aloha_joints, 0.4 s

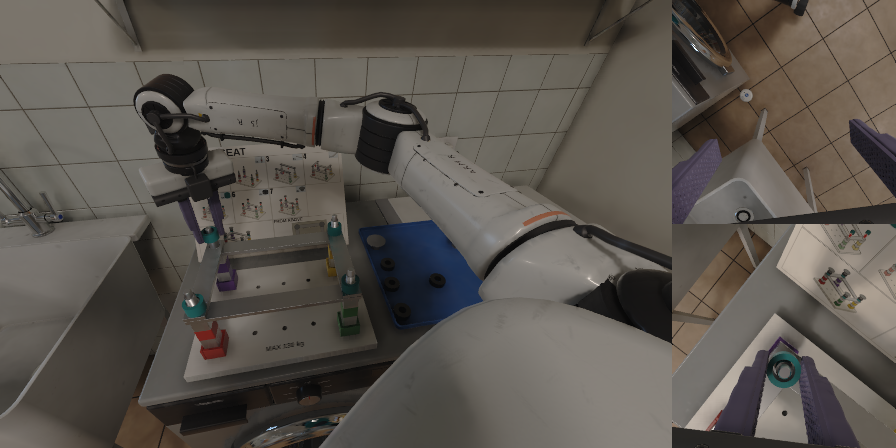R joints 97 29 -88 73 -95 89 50, 608 -180 183, 21 -2 -98, -10 -100 0, 31. L joints 118 52 -90 107 -67 105 -93, 400 240 286, 0 0 -100, -48 88 0, 128. Torso joints 387. Base. Head -46 37. Camera 131 -62 520, 56 -57 -60, -72 -70 0
[2.053, 0.911, -1.572, 1.867, -1.165, 1.839, -1.626, 1.00, 1.696, 0.499, -1.534, 1.276, -1.654, 1.556, 0.873, 0.24, 0.387, 0.000, 0.000, 0.000, -0.799, 0.648]

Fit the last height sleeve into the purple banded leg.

[2.054, 0.911, -1.572, 1.868, -1.165, 1.839, -1.625, 1.00, 1.689, 0.507, -1.579, 1.292, -1.646, 1.508, 0.885, 0.00, 0.387, 0.000, 0.000, 0.000, -0.799, 0.648]
